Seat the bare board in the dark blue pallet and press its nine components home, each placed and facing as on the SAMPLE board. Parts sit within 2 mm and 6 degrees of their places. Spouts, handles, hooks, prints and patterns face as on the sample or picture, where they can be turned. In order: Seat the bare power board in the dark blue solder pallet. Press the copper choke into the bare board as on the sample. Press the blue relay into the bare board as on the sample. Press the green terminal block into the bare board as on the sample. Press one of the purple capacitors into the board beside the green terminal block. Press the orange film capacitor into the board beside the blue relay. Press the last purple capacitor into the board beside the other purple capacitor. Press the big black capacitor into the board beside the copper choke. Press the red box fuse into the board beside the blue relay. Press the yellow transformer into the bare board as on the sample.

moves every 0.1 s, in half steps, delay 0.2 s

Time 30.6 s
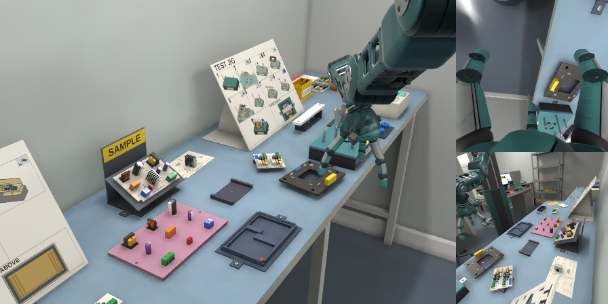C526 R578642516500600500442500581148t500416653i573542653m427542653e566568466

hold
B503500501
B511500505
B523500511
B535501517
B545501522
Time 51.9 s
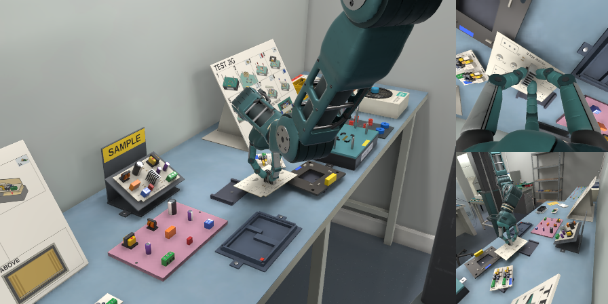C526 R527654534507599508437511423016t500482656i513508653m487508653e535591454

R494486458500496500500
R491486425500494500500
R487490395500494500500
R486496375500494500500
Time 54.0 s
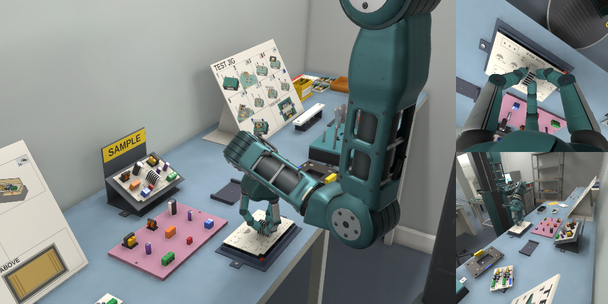C526 R520657478506599509446511416016t500482656i513508653m487508653e552605410

R504508499501498502500
R503508500
R501508502
R500506503
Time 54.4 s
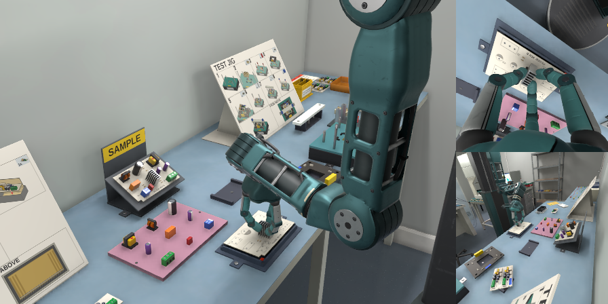C526 R521658478505599510447511416016t500482656i513508653m487508653e553605409

R500506500
R500506500
R500506500
R500504500
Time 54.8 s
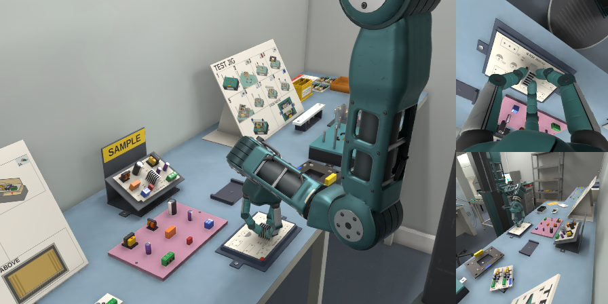C526 R521660478505599510447511416016t500482656i513508653m487508653e553605409

hold
hold
Rt500511496i499500500m500500499
Rt500499500m501500500
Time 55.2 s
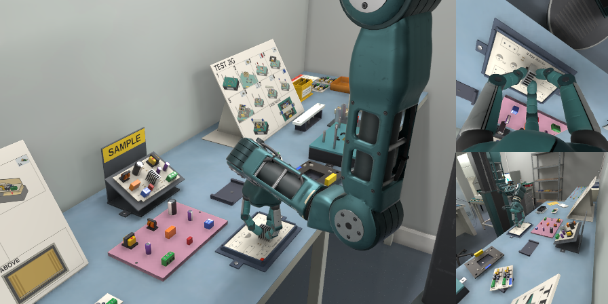C526 R521660478505599510447511416016t500482656i513508653m487507653e553605409

Ri501501500m499501500
Rt500499500i502501500
Rt500499499i503502500m497501500
Rt500498499i503502500m497502500
Rt500494498i508505500m492505500
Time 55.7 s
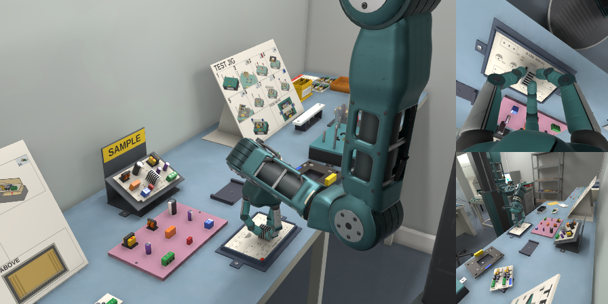C526 R521660478505599510447511416019t500479657i514508653m486508653e553605409

Rt500491497i511506499m487507499
Rt500495497i507504499m490506499
Ri503502500m496502500
Rt500502499m501500500
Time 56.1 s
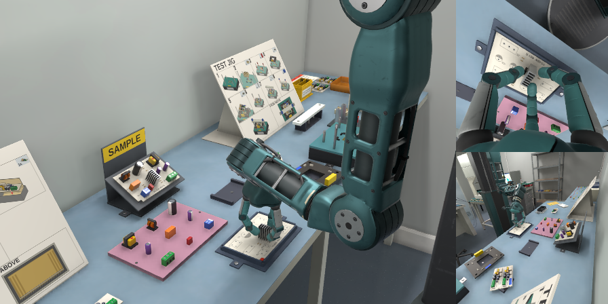C526 R521660478505599510447511416037t500472654i522513652m478513653e553605409

hold
hold
R500498500
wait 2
R500498500i499500500
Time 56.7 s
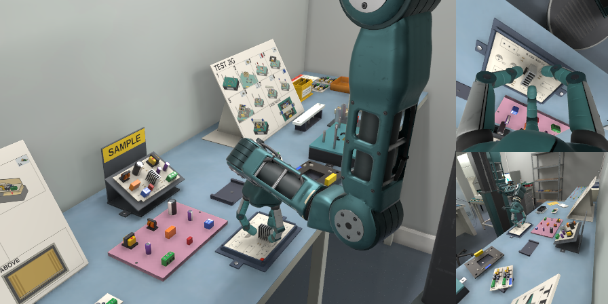C526 R521660478505599510447511416038t500473652i524514653m476514652e553605409

R500494500
R500484500
R500470500
R496462501500498500500
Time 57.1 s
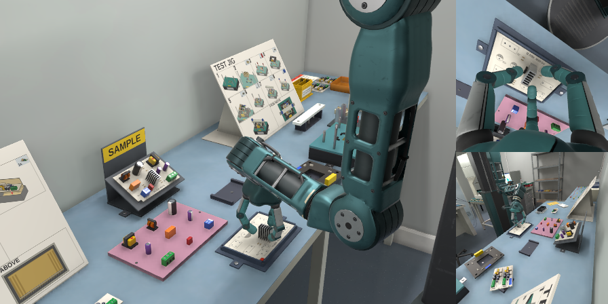C526 R521659478505599510447511416038t500473652i523513653m476514652e553605409

R490460503500496500500
R465466508499484498500
R430480513496468498500
R397490522493454498500
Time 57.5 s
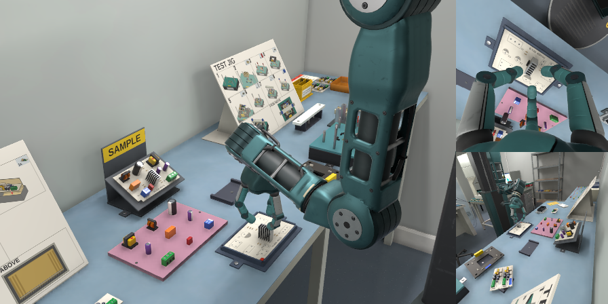C526 R518651479505599510451511413038t500473652i523513653m476514652e551605410

R375498527492444499500
R362500530492440499500
R359500530493438501500
R361498528493438501500
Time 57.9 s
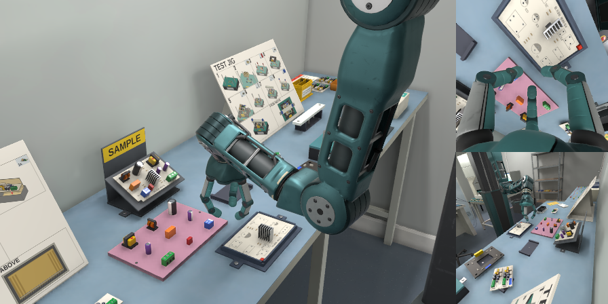C526 R493650484503600506488506401038t500473652i523513653m476514652e539603421

R361500528494438502500
R372510527494442502500
R394522522495452504500
R429532514497468505500
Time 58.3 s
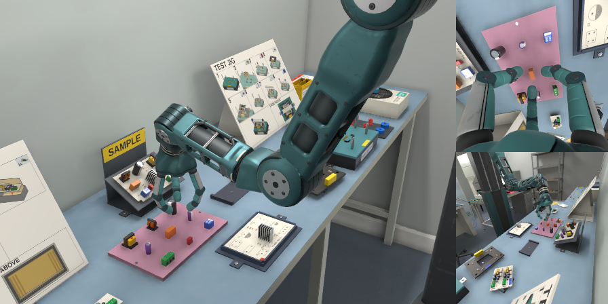C526 R464650490502600502531501405037t500473652i523513653m476514652e521596433

R465538508498484504500
R490534503500494503500
R500524500
R500512500
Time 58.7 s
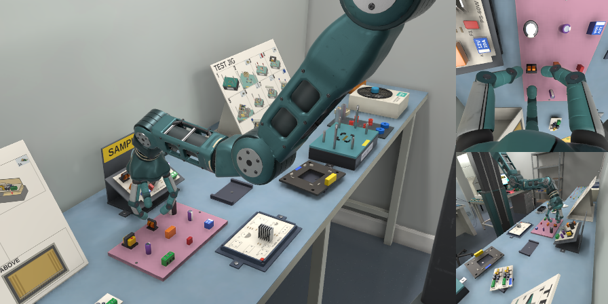C526 R454657492501600500546500411037t500473652i523513653m476514652e515592437

hold
hold
hold
hold
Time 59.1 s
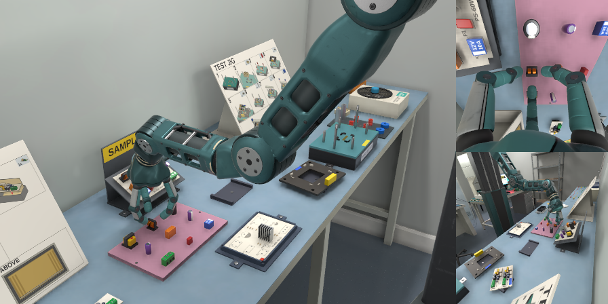C526 R454659492500600500546500411037t500473652i523513653m476514652e515592437

hold
hold
R502500499
hold
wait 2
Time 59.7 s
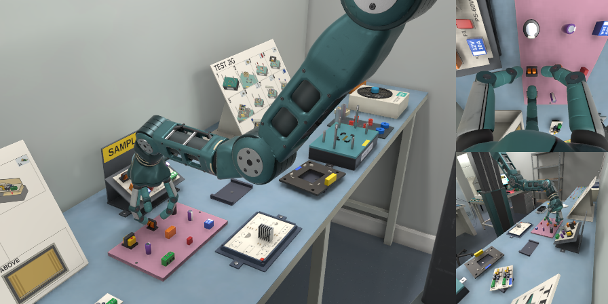C526 R454659492500600500546500411037t500473652i523513653m476514652e515592437

R500508500t500505500i495497500m504497500
R500516500499498498500
R500522500m504497500
R498524501t500505500i495497500m505497500
R500518500i495497500
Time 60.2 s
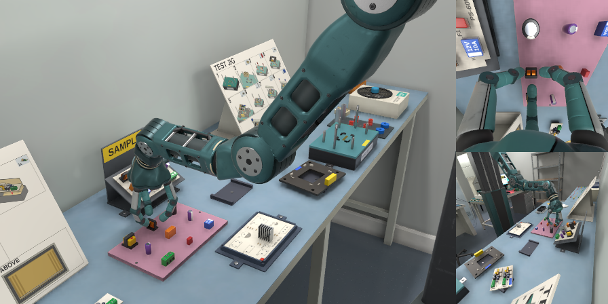C526 R454662492501600500547500411028t500478652i519511653m480512653e514591438

R500510500t500505500i495497500m505497500
Rt500505500i495497500m505497500
Rt500505500i495497500m505497500
Rt500504498i494496497m506497497
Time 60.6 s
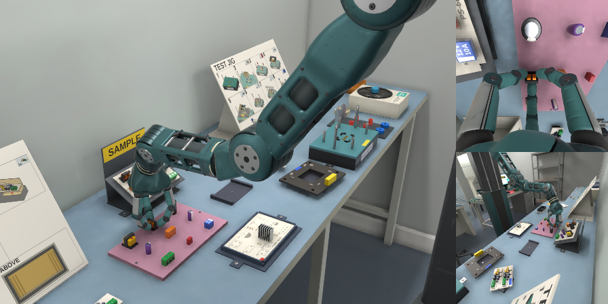C526 R454664492500600500547500411018t500482653i514508653m484509653e514591438

Rt500510494i485491490m515492491
Rt500517490i477487483m523487484
Rt500518490i476486483m523487484
Ri477487484
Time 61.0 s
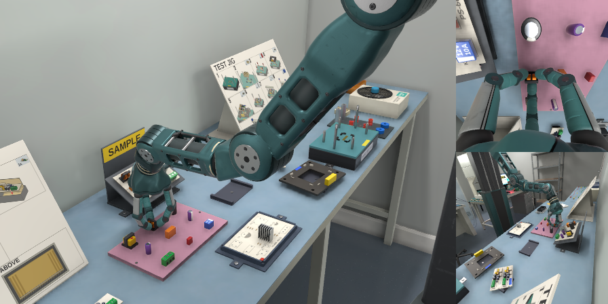C526 R454664492500600500546500411015t500484652i512507652m486508652e514591438

R500496500
R500490500
R500474500
R500460500500502500500
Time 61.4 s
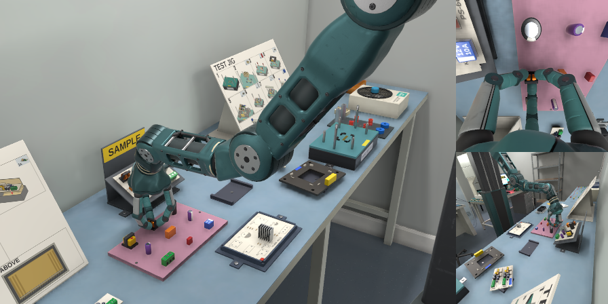C526 R454664492500600500546500411014t500484652i512507652m486508652e514591438

R500452500500504500500
R504452499500510500500
R512464496501534502500
R524480491502560506500
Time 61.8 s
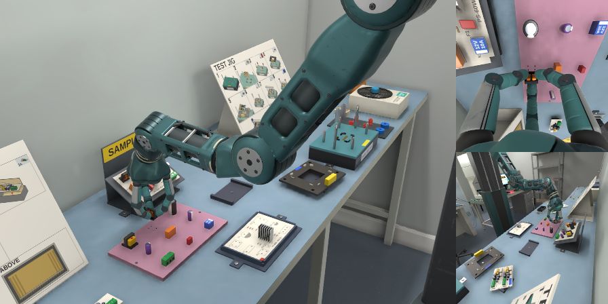C526 R455654492500600500543500410014t500484652i512507652m486508652e515592437

R532492489505586509500
R538498487506602513500
R540500486505610519500
R543500486505612525500
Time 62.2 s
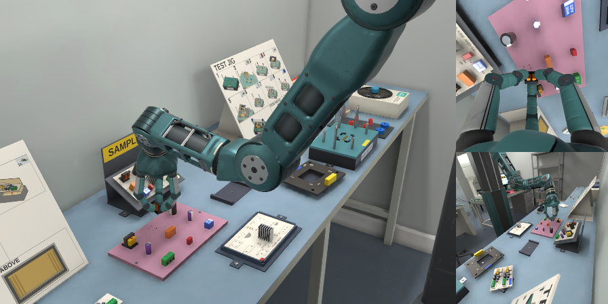C526 R461652490494600504488504401014t500484652i512507652m486508652e517594433

R543500486504610533500
R544502485506608542500
R544502485502608547500
R544502485495606551500
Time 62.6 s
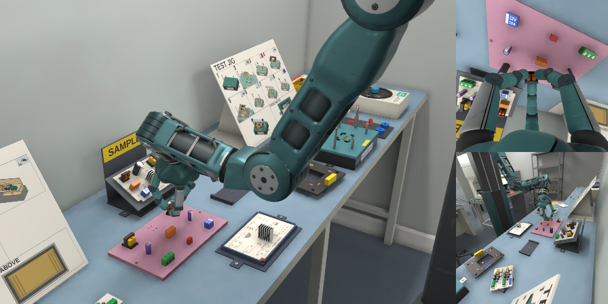C526 R469652487479596519420494440014t500484652i512507652m486508652e523598429

R541502487485602548500
R541502487478600546500
R540500488475598546500
R541500487473598546500
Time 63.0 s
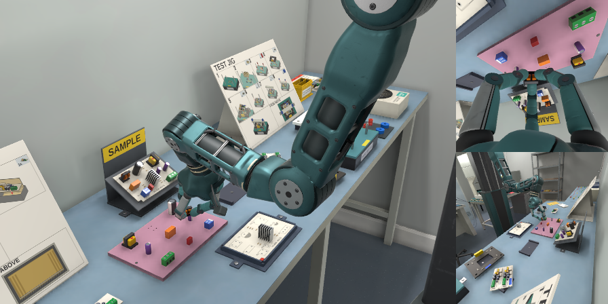C526 R478652484466588533409460511014t500484652i512507652m486508652e532601426

R541500487469596544500
R540500486464596542500
R540500486458596537500
R540500488454596532500
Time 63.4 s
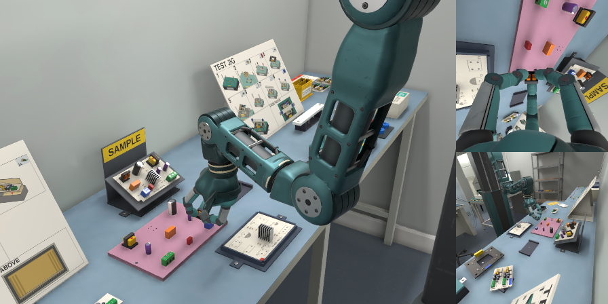C526 R486652481464585540456447573014t500484652i512507652m486508652e542603422

R540500488454598529500
R538500487456600525500i478486485m522486485
R538498487455600518500
R540498488453600512500
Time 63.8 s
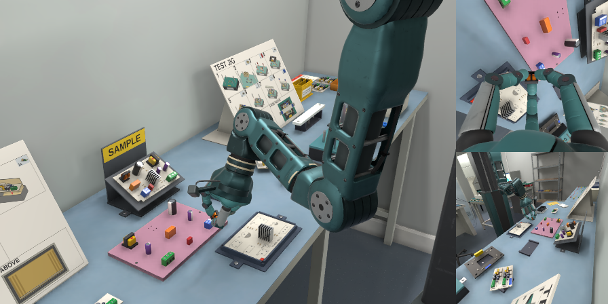C526 R495652478472590534528473592014t500484652i512507652m486508652e547604417

R535500489458594508500
R528504490464582503500i478486485m521486485
R518512493469554494500i478486485m521486485
R509522498474528487500i479486485m521486485
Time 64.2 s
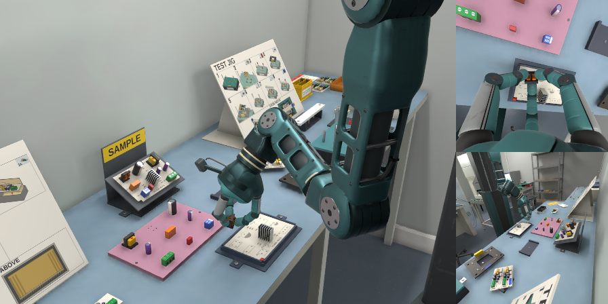C526 R503652476485597520582501557014t500484652i512507652m486508652e550605413

R501532502479510484500i479486485m521486485
R498538504482502484500i479486485m521486485
R500530503486500489500i479486485m521486485
R500516500491500495500i479486485m521486485
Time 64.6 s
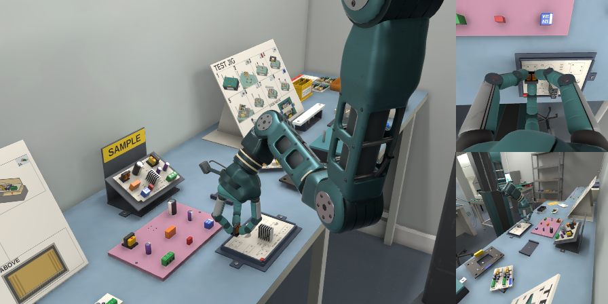C526 R504658475497600505589501546014t500484652i512507652m486508652e547604420

R502506499496500498500i479486485m521486485
Ri479486485m521486485
Ri479486485m521486485
R498500501i479486485m521486485
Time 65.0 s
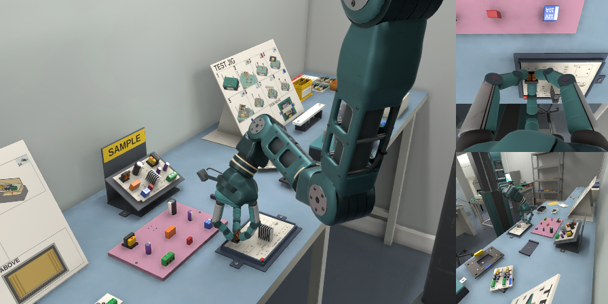C526 R504661475499600500589500546014t500484652i512507652m486508652e546604422

Rt500518490i479486485m521486485
R498502501499502498500i479486485m521486485
R497504503499504498500i479486485m521486485
R497504503497506500500i479486485m521486485
R497504503497506500500i479486485m521486485
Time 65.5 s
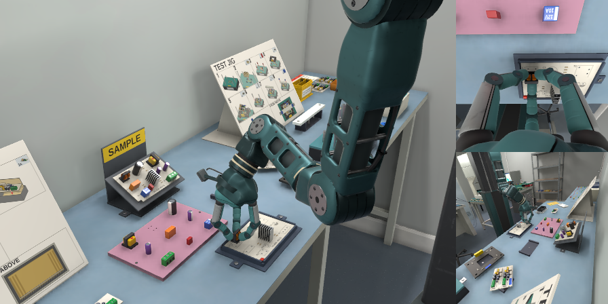C526 R504661475500600500589500545014t500484652i512507652m486508652e546604423

R500504503i479486485m521486485
R500504500i479486485m521486485
R502506499i479486485m521486485
R502510499i479486485m521486485
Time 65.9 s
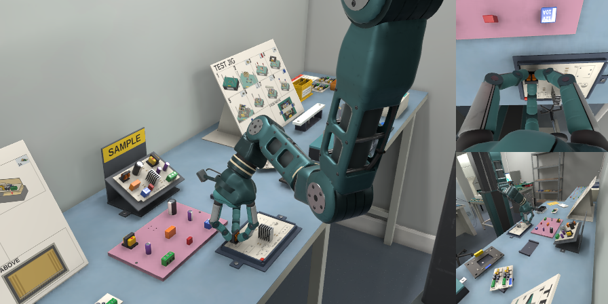C526 R503662476500600498591500542014t500484652i512507652m486508652e546603424

R502514499i479486485m521486485
R502514499i479485485m521486485
R502510499i479485485m521486486
Ri479486485m521486486
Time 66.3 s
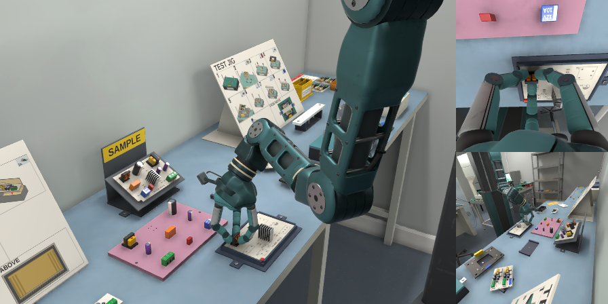C526 R503664476500600499591501542014t500484652i512507652m486508652e546603423

Ri479486485m521486486
Ri479485485m521486486
Rt500513493i484489489m516489490
Rt500505498i494496497m506496497
R500504500t500499500i501500500m499500500
Rt500499500
R498502501t500498500i501501500m499501500
Rt500498500i502501500m498501500
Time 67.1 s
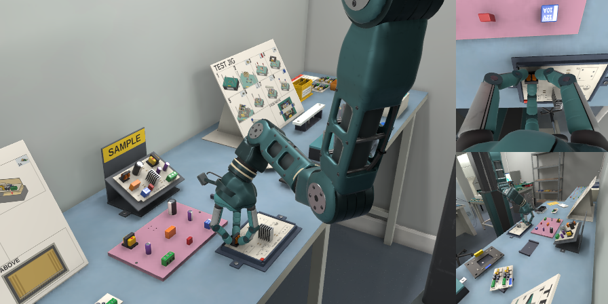C526 R503664476500600499591501542017t500482652i514508652m485509652e546603424

R500498500t500494500i506504500m495503500
R500496500t500492500i509505500m493504500
R500492500t500494500
R500480500
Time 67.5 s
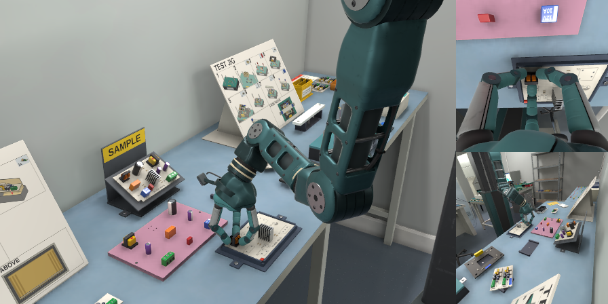C526 R503664476500600499591500542025t500478652i517510652m482511652e546603424

R500466500
R498456501
R495450504
R486456514500498500500
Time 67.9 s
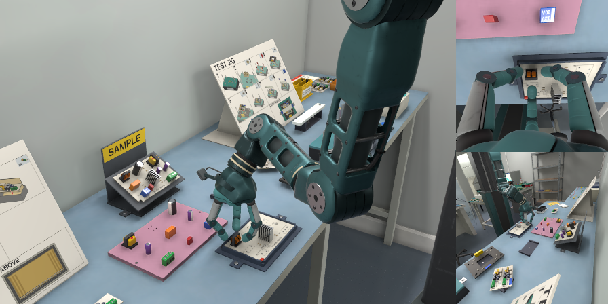C526 R503659476500600499591500542037t500474652i523513652m477513652e545603424

R476466527
R466480538500496500500
R461492544502496499500
R458506547502496499500
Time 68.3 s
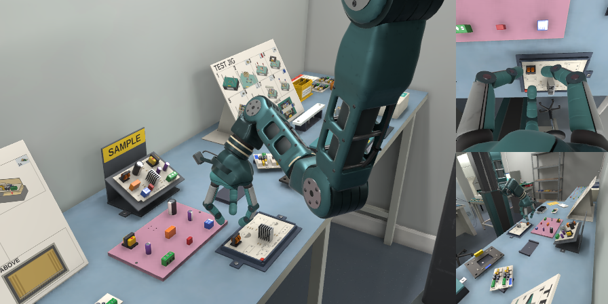C526 R500650480500600499590500543037t500474652i523513652m477513652e542602430

R460514546501496502500
R468526537501496502500
R477538526
R487542516
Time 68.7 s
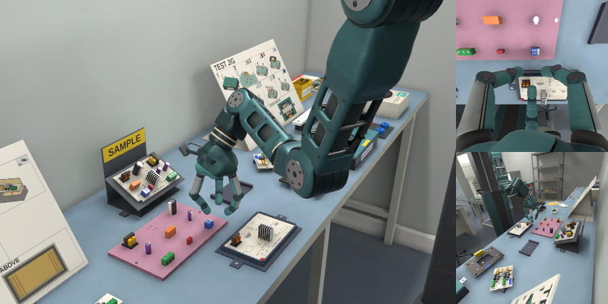C526 R492652489500600499589500546037t500474652i523513652m477513652e536598440

R494538508
R498526501
R500512500
R500504500
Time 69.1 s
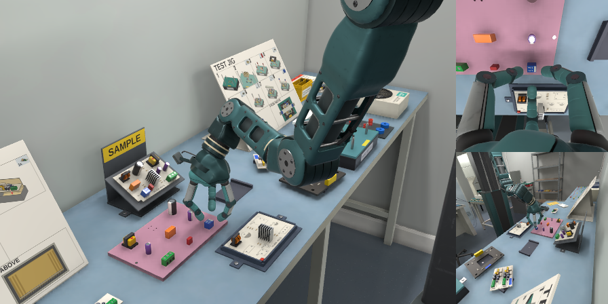C526 R489660492501600500589500547037t500474652i523513652m477513652e535597442

hold
hold
hold
R500504500t500503500i496498500m504498500
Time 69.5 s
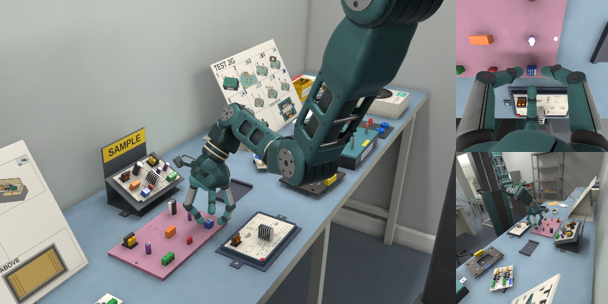C526 R489661492500600500589500547037t500474652i523513652m477513652e535597442

R500510500
R500514500t500503500
R500516500t500503500i497498500m503498500
R500512500t500505498i493496497m507496497
R500506500t500500501i499499500m501499500
